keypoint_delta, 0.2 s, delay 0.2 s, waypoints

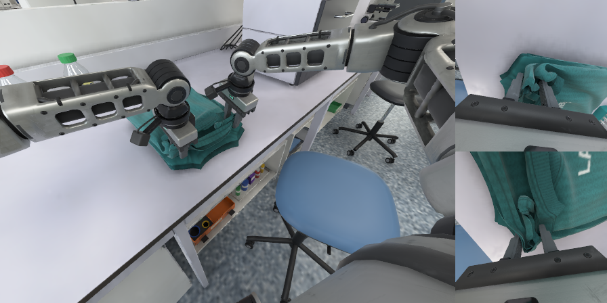R 13 334 485, -14 96 23, -65 -27 71, 33. L -132 334 351, -14 96 23, -64 -27 72, 33. Base. Head -24 45. Camera 392, 0 70 71, 100 0 0

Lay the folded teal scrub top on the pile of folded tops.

R485497518547497448527521470 L484497519527521468547497446 B500500500
